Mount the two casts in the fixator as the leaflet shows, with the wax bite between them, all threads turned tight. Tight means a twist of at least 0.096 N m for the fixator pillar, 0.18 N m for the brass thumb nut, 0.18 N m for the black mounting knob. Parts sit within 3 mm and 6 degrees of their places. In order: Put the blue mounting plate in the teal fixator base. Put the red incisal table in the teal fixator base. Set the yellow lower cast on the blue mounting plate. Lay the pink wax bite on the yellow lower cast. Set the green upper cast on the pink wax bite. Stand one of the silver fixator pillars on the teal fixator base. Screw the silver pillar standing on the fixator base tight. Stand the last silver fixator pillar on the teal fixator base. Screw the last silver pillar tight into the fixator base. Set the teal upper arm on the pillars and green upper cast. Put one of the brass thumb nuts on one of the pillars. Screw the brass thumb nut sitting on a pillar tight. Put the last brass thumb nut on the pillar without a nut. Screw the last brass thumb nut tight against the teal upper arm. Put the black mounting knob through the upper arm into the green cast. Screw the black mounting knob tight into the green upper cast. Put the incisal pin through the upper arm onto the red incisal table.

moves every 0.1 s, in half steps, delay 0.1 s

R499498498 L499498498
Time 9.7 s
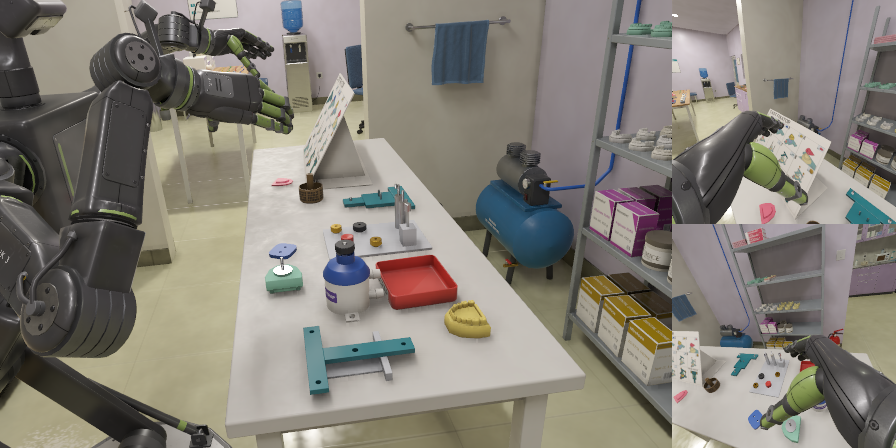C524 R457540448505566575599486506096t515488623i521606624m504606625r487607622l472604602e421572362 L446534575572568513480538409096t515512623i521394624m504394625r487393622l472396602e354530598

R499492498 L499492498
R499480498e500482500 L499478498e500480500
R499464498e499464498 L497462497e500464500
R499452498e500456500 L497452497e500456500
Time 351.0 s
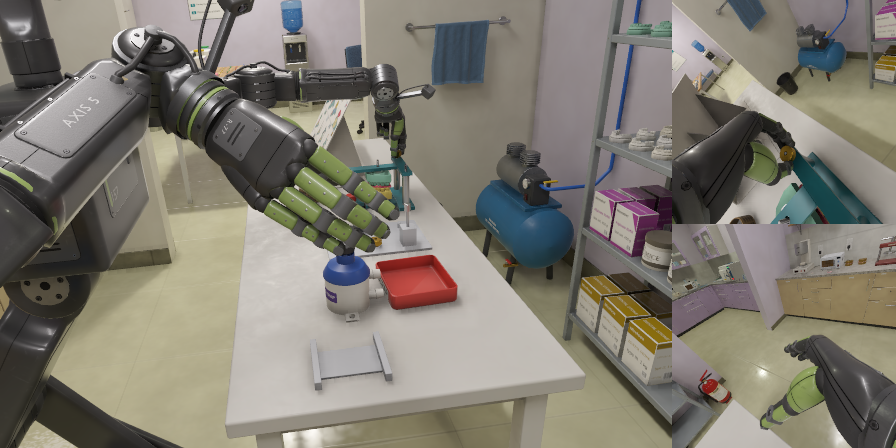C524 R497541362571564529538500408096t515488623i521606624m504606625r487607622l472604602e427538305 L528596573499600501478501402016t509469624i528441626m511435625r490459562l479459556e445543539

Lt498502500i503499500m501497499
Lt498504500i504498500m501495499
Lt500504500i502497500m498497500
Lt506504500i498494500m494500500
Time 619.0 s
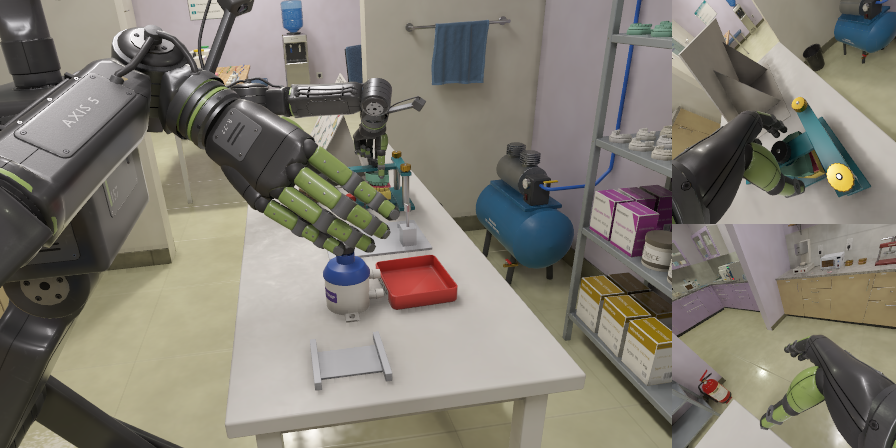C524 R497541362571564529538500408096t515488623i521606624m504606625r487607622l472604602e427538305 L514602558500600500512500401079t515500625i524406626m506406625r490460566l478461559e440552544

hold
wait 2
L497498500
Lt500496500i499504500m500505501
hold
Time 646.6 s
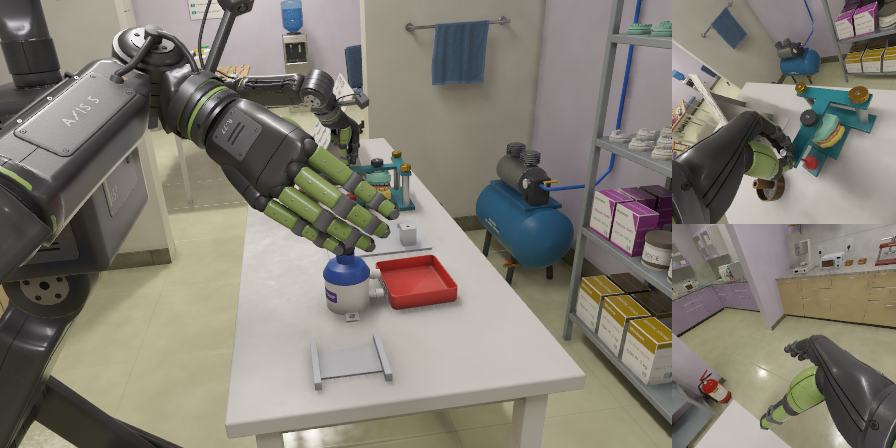C524 R497541362571564529538500408096t515488623i521606624m504606625r487607622l472604602e427538305 L495595555500600502455502411006t515464625i524446626m506442625r490459560l478460554e413549562

hold
L499498498
hold
L498498501
L497498503
hold
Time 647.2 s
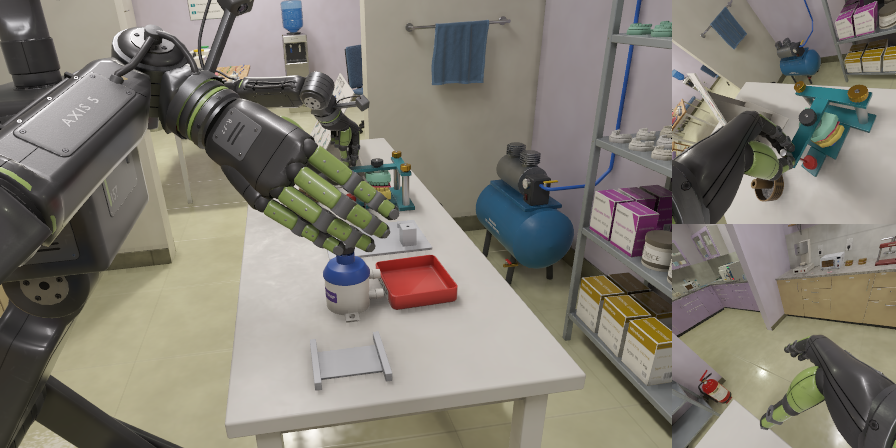C524 R497541362571564529538500408096t515488623i521606624m504606625r487607622l472604602e427538305 L496595555500600502455502411006t515464625i524446626m506442625r490459560l478460554e413549562

hold
hold
Lt500498499i500501499m500501499
Lt500501500i500501500m500501500
Lt500502500i500498500m500498500
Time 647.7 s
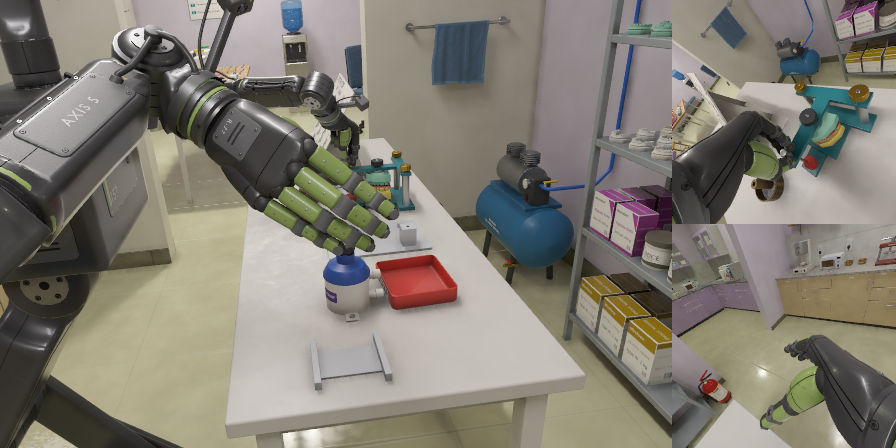C524 R497541362571564529538500408096t515488623i521606624m504606625r487607622l472604602e427538305 L495596556500600502455502411006t515465625i524445626m506442625r490459560l478460554e413549562

Lt500504500i500496500m500496500
Lt500510500i500487500m500489500r500500502l500500501
Lt500510500i499485500m500489500r500501503l501501503
Lt500506500i499490500m500494500r500502503l501501504
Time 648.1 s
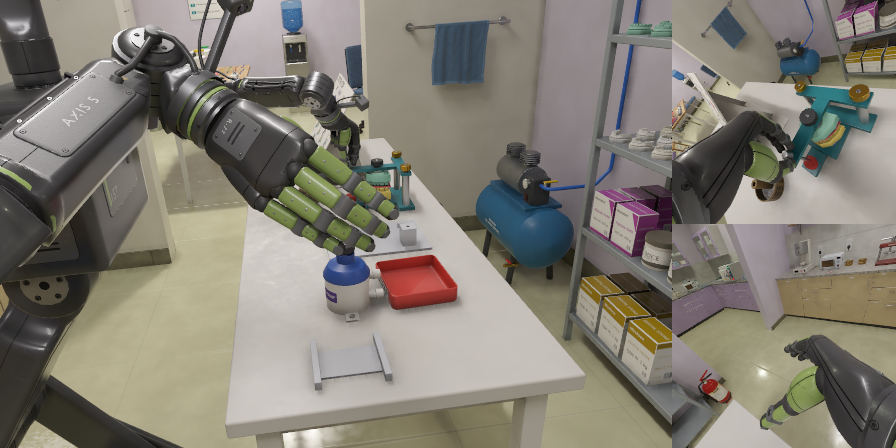C524 R497541362571564529538500408096t515488623i521606624m504606625r487607622l472604602e427538305 L495596556500600502455502411016t515470625i524440626m506437625r490459560l478460554e413549562

Lr500501503l501501504
Ll500500502
Lr500500502l500500501
Lr500500502
Ll501500501
Lr500499501
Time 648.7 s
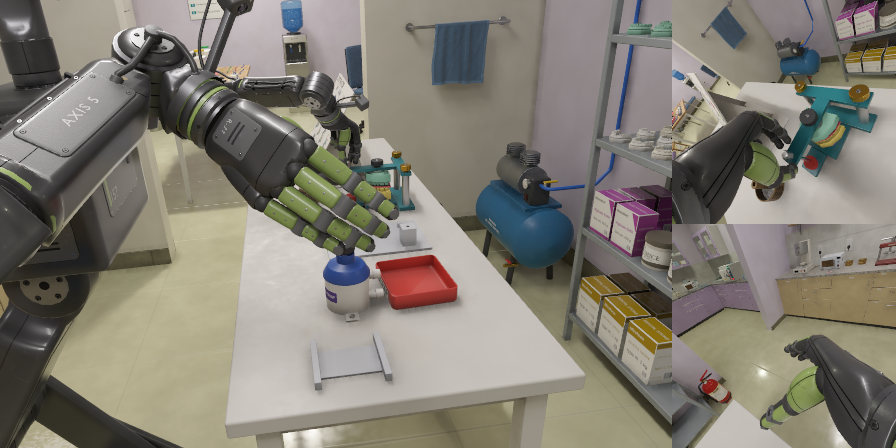C524 R497541362571564529538500408096t515488623i521606624m504606625r487607622l472604602e427538305 L495596556500600502455502411030t515476625i523430626m506431625r490461566l478461559e413549562

hold
L497482500
L497454500
L497450500
L497472500
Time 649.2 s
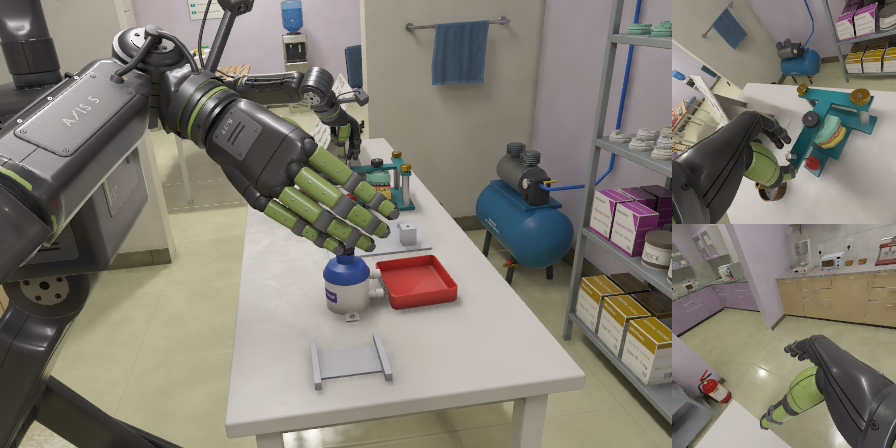C524 R497541362571564529538500408096t515488623i521606624m504606625r487607622l472604602e427538305 L495591556500600502455502411030t515476625i523430626m506431625r490460566l479461560e413548562

L499492498e498492501
hold
hold
hold
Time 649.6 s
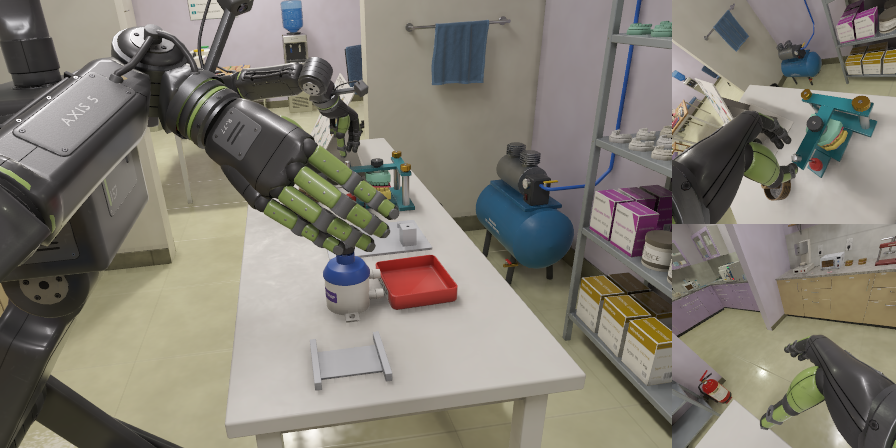C524 R497541362571564529538500408096t515488623i521606624m504606625r487607622l472604602e427537305 L495588556500600502455502411030t515476625i523430626m506431625r490460566l479461560e413546562

L497518503
L497538503
L497538503
L498526501
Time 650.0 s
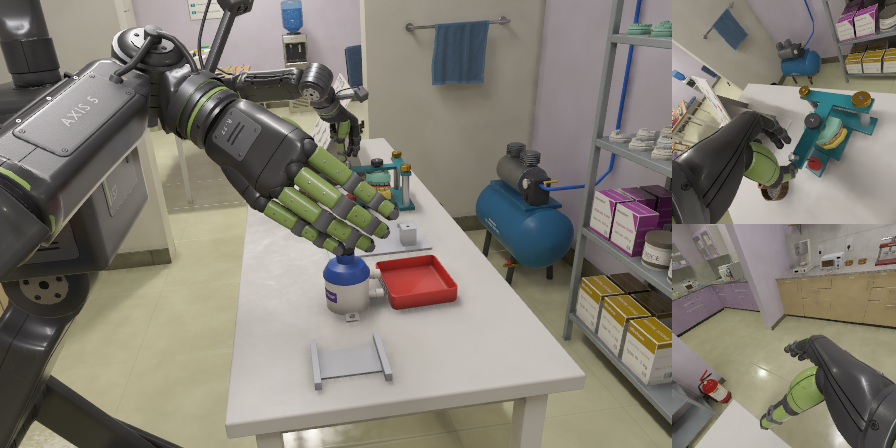C524 R497541362571564529538500408096t515488623i521606624m504606625r487607622l472604602e427537305 L495592556499600502455502411030t515476625i523430626m506431625r490460566l479461560e413547562

L497514500
hold
hold
Lt500494499i500507499m500505500
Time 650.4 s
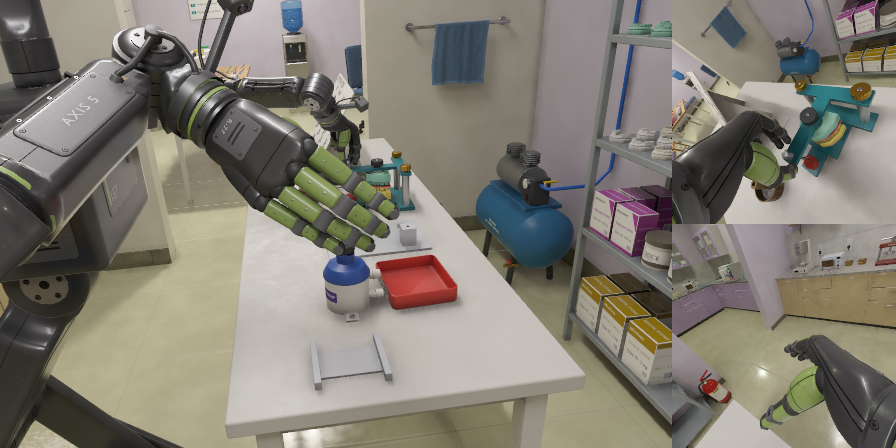C524 R497541362571564529538500408096t515488623i521606624m504606625r487607622l472604602e427537305 L495596556500600502455502411030t515476625i523430626m506431625r490460566l479461560e412549562

hold
Lt500494500i500506500m500505500
Li500504500m500505500
Lt500497500i500504500m500505500
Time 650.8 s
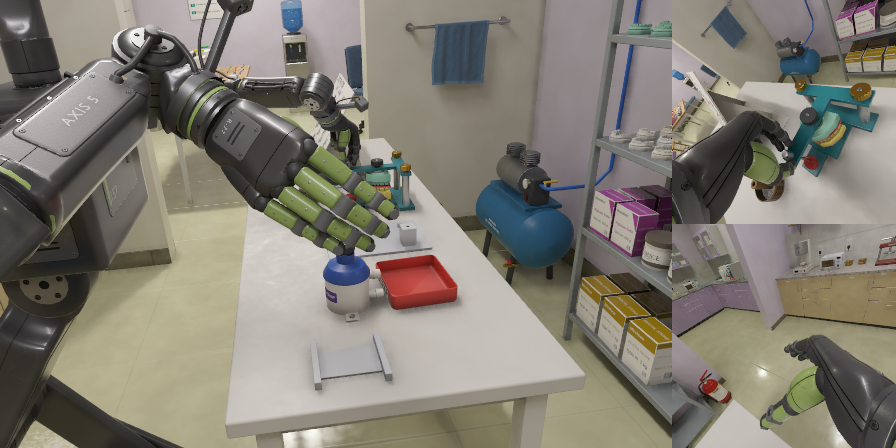C524 R497541362571564529538500408096t515488623i521606624m504606625r487607622l472604602e427537305 L495596556500600502455502411018t515470624i523437625m506436625r490460566l479461560e412548562

Lt500496500i500505500m500505500
Lt500495500i500505500m500505500
Li500505500m500505500
Lt500501500i500506500m500505500
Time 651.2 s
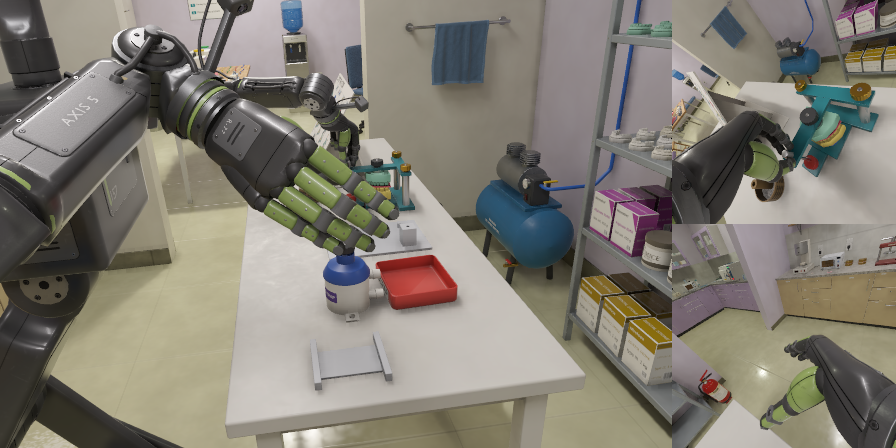C524 R497541362571564529538500408096t515488623i521606624m504606625r487607622l472604602e427537305 L495596556500600502455502411009t515466625i524443626m506442625r490460566l479461560e412548562

Lt500497499i500501499m500501499
Lt500491497i499502498m500502498r500500498l500500498
Lt500492498i499501499m500501499r500500497l500500497
Lr500500497
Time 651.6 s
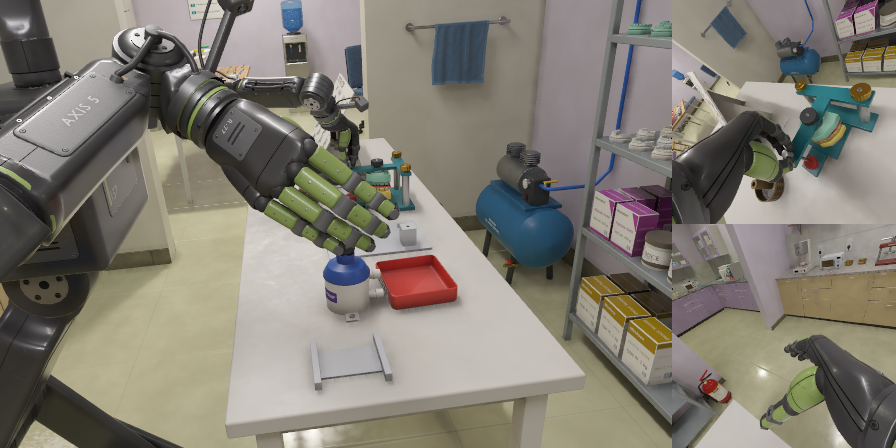C524 R497541362571564529538500408096t515488623i521606624m504606625r487607622l472604602e427537305 L495596556500600502455502411007t515466624i524444625m506443625r490460565l479461559e412548562

Lt501495499r500500497l500500498
Lr500499498l500499498
Lr500499498
hold
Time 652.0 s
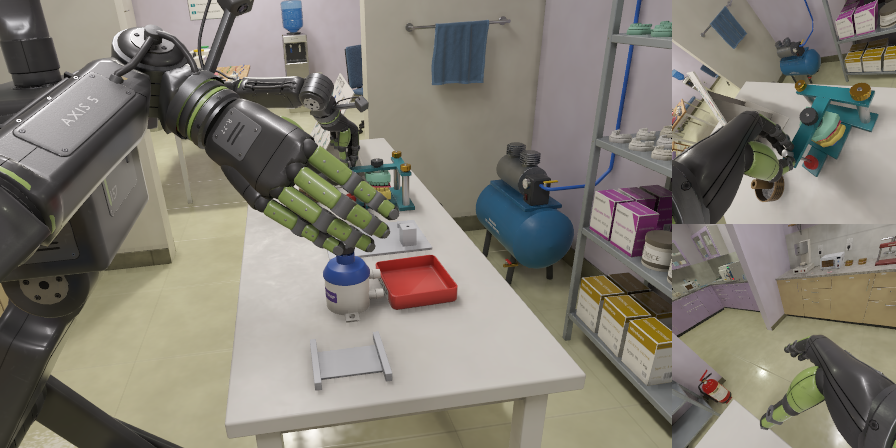C524 R497541362571564529538500408096t515488623i521606624m504606625r487607622l472604602e427537305 L495596556500600502455502411007t515465624i524443626m506443626r490459562l478460556e412548562

hold
L500496500i500503499
L500492500r500500499l501500499
hold
Lt500494499i499503499m500503499
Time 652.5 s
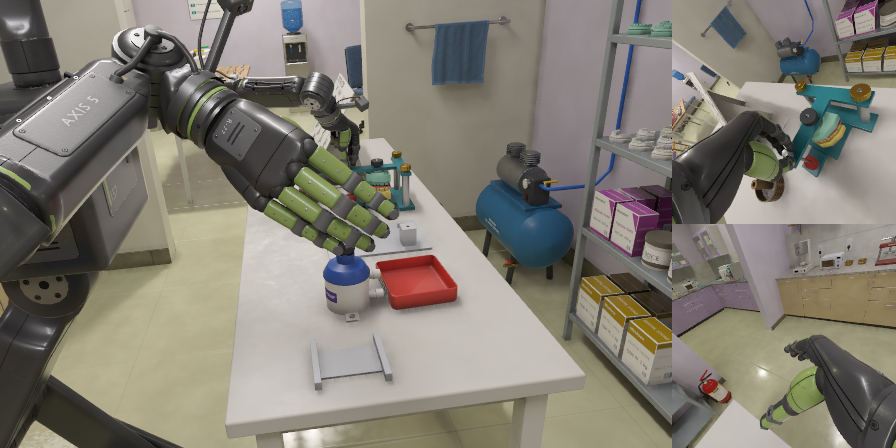C524 R497541362571564529538500408096t515488623i521606624m504606625r487607622l472604602e427537305 L495596556499600502455502411007t515465624i524444626m506443626r490459561l479460555e413548562

hold
Lr500499499
Lt501494498m500503498
hold
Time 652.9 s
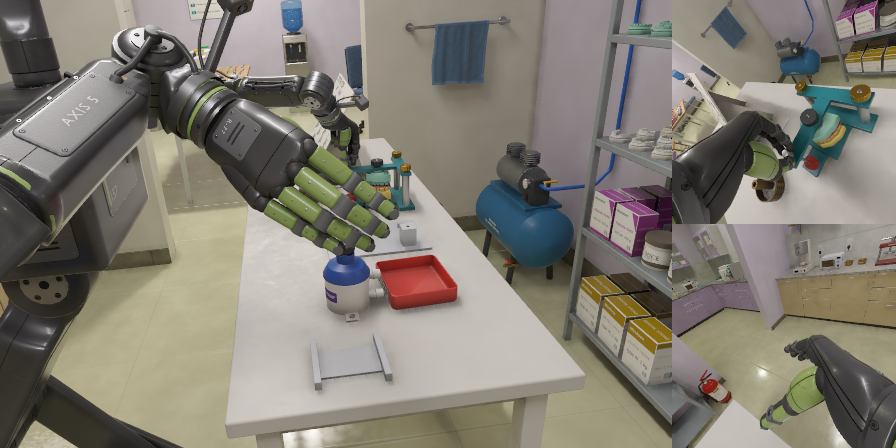C524 R497541362571564529538500408096t515488623i521606624m504606625r487607622l472604602e427537305 L495595556500600502455502411007t515465625i524444626m506443626r490459560l479460554e413548562

Ll500500499
hold
hold
L499500498
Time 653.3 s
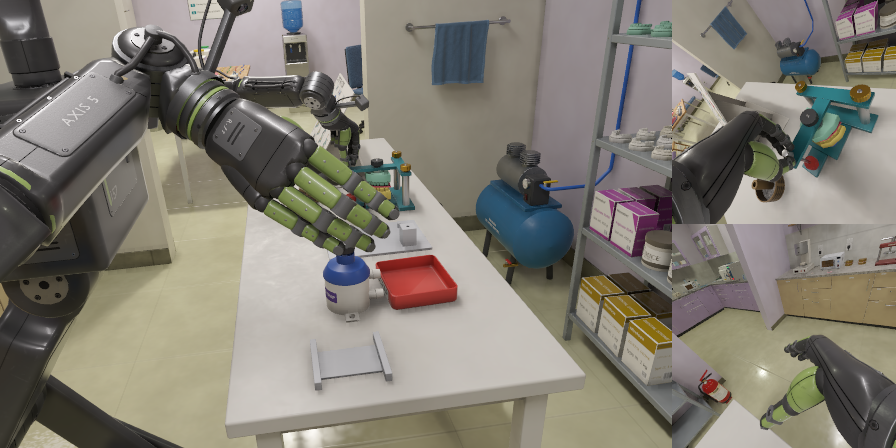C524 R497541362571564529538500408096t515488623i521606624m504606625r487607622l472604602e427537305 L495596556500600502455502411007t516465624i524444626m507443625r490458559l479460554e413548562

L499504498
hold
hold
hold
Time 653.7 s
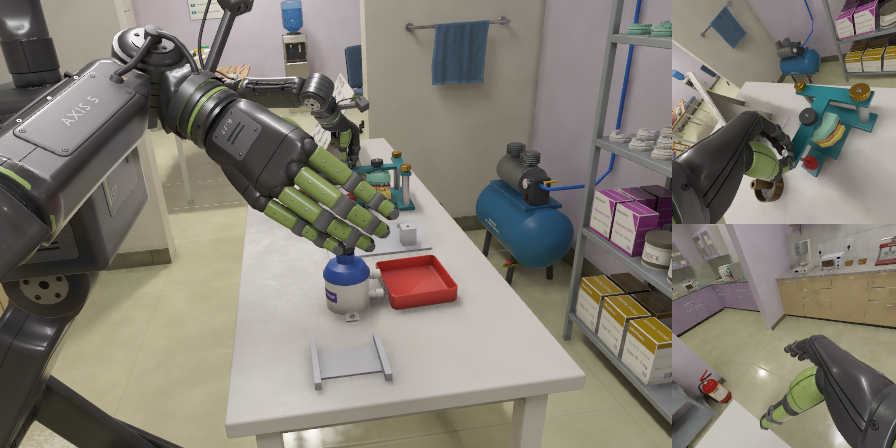C524 R497541362571564529538500408096t515488623i521606624m504606625r487607622l472604602e427537305 L495596556500600502455502411007t516465624i524444626m507443625r490458559l479460553e413549562

Lt500497499i500502499m500501499
Lt500501500i500501500m500501500
Lt500502500i500498500m500498500
Lt500504500i500495500m500496500
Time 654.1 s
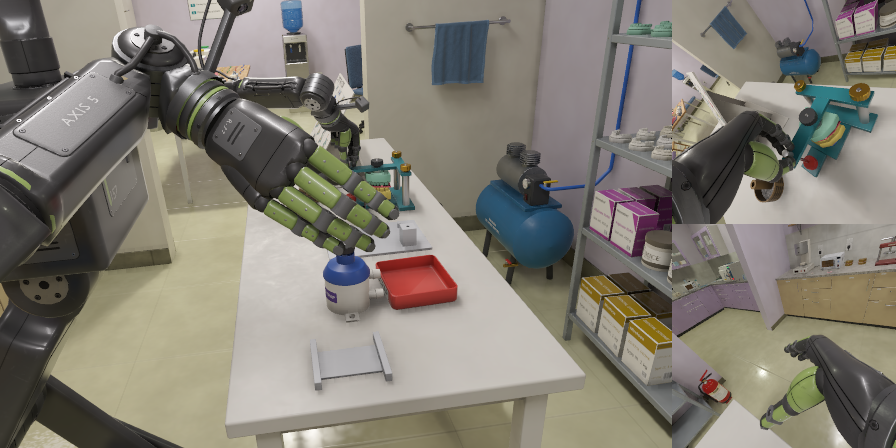C524 R497541362571564529538500408096t515488623i521606624m504606625r487607622l472604602e427537305 L495596556500600502455502411008t515467625i524443626m507443625r490458559l479460553e413549562

Lt500510500i500487500m500488500r500500502l500500502
Lt500508500i500489500m500490500r500502503l500501504
Lt500504500i500494500r500502503
Lr500501503l500501503
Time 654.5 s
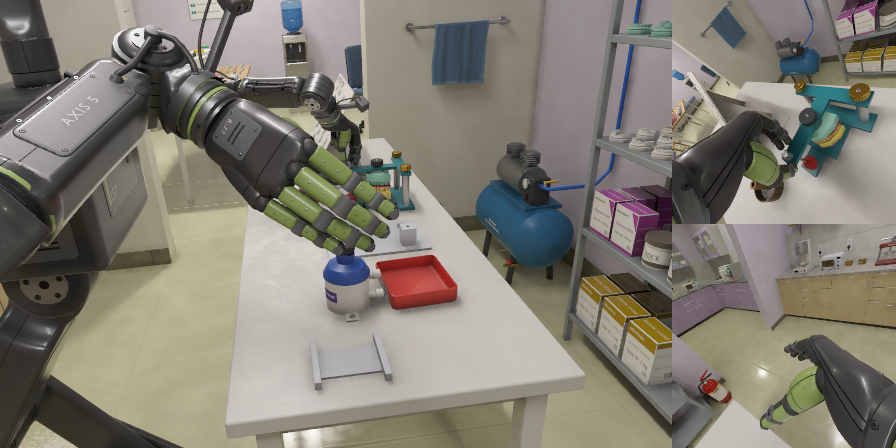C524 R497541362571564529538500408096t515488623i521606624m504606625r487607622l472604602e427537305 L495596556500600502455502411028t515475625i524432626m507432625r490460562l478461556e413549562

Lr500499503
Lr500500502l501500502
Lr500500502
hold
hold
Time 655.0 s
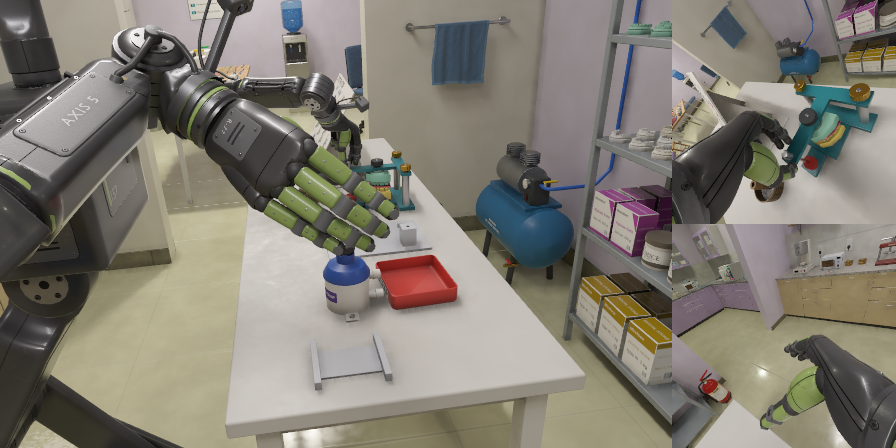C524 R497541362571564529538500408096t515488623i521606624m504606625r487607622l472604602e427537305 L495596556500600502455502411028t515475625i524432626m507431625r490460566l479461559e413549562

hold
L497482500
L497454500
L497450500
L497474500
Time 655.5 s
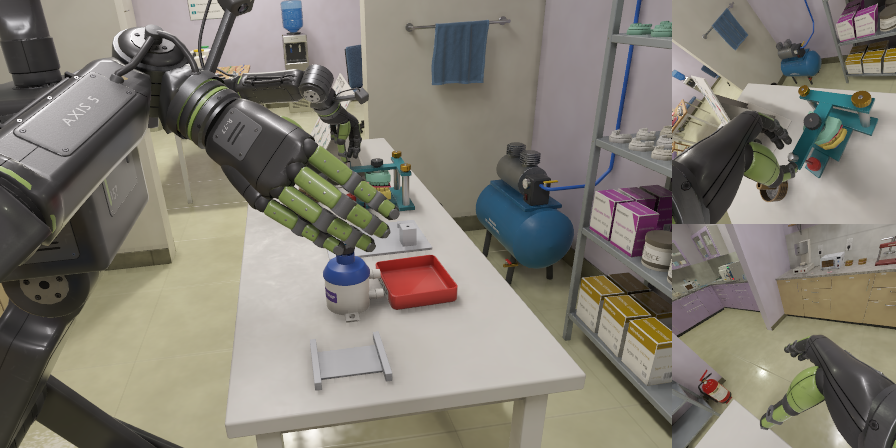C524 R497541362571564529538500408096t515488623i521606624m504606625r487607622l472604602e427537305 L495590556500600502455502411028t515475625i524432626m507431625r490460566l479461559e413547562

hold
hold
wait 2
L507482502500498500500t500505500i500495500m500495500
L519468511500494500500
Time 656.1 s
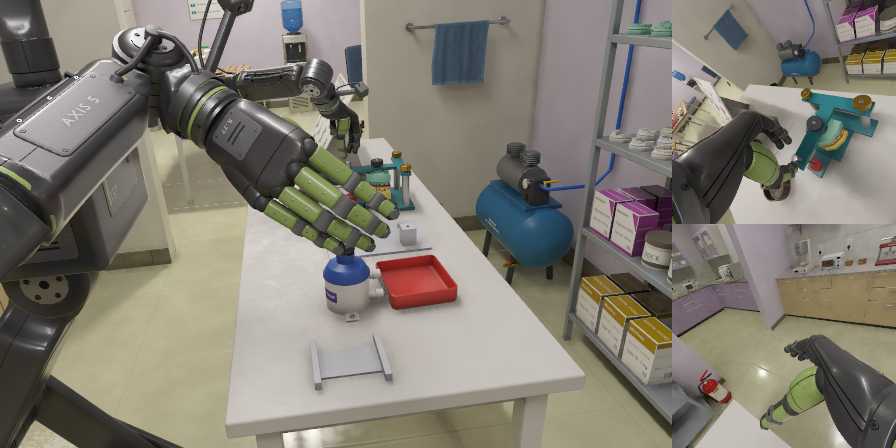C524 R497541362571564529538500408096t515488623i521606624m504606625r487607622l472604602e427537305 L495589556500600502455502411028t515475625i524432626m507431625r490460566l479461559e413547562

L547474526499490498500
L574484541499484498500e569490468
L587488548499480498500e580486456
L587488548499480498500
